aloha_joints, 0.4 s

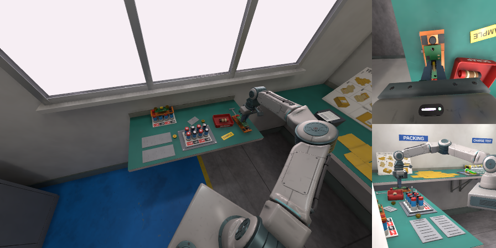R joints 14 72 64 65 -61 76 -7, 696 161 49, 0 1 -100, -77 64 0, 11. Torso joints 486. Base. Head 32 50. Camera -11 191 694, 55 34 -76, 53 -85 0
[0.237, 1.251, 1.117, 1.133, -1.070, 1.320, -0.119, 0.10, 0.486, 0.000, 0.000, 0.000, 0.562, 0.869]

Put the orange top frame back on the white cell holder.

[0.237, 1.252, 1.114, 1.141, -1.071, 1.314, -0.114, 0.08, 0.486, 0.000, 0.000, 0.000, 0.561, 0.869]
